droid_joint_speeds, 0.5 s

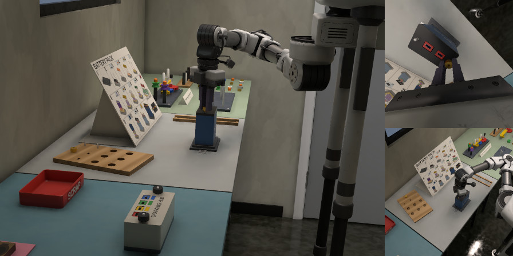R joints 68 94 -73 138 -74 98 -161, 551 5 143, 0 0 -100, -79 61 0, 17. Torso joints 589. Base. Camera 381 1662 548, 12 -95 -28, -99 -14 4

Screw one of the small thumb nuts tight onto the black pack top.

[0.05, 0.19, -0.09, 0.01, 0.05, -0.21, 1.69, 0.92, 0.000, 0.000, 0.000, 0.000]
